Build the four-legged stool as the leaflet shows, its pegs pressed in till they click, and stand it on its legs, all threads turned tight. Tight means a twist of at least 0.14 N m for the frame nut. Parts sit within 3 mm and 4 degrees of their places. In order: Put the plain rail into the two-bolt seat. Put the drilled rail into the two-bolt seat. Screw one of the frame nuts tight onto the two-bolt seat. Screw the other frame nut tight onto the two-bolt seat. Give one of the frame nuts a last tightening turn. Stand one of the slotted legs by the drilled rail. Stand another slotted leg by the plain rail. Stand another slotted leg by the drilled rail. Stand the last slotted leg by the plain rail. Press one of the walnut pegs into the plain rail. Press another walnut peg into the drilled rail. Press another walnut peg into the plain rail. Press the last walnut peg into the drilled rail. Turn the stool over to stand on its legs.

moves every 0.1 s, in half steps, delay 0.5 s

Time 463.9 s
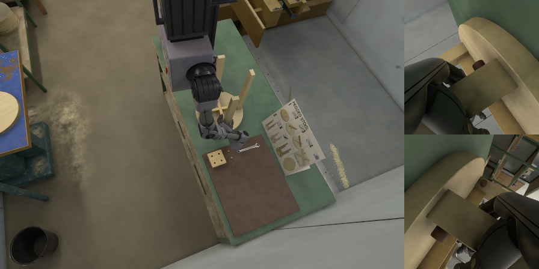C566 R560865444528522593404513525055t515512625i524582626m505582626r486583622l465582609e521785388 L546866497569522431572487568056t515489625i524418626m505418625r486417622l465418609e493783520

Rt500504500i499494500m500494500r500495500l501495500 Lt500501500i499506500m500505500r500505500l501505500
Rt500499500i499494500m500494500r500495500l501495500 Li499506500m500505500r500505500l501505500
Ri499494500m500494500r500495500l501495500 Li499506500m500505500r500505500l501505500
Ri499494500m500494500r500495500l501495500 Li499506500m500505500r500505500l501505500
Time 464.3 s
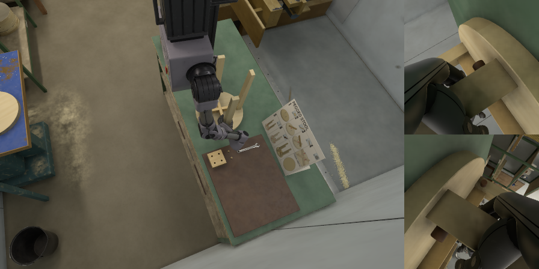C566 R560865444528522593404513525043t515517625i523576626m505576626r487577622l466576609e521785388 L546866497569522431572487568044t515484625i523425626m505425625r487424622l466426609e493783520

Ri499494500m500494500r500495500l501495500 Li499506500m500505500r500505500l501505500
Ri499494500m500494500r500495500l501495500 Li499506500m500505500r500505500l501505500
R500500500i500499500m500494500r500495500l501495500 Li500501500m500506500r500505500l501504500
Rm500494500r500495500l501495500 Lm500506500r500505500l501504500
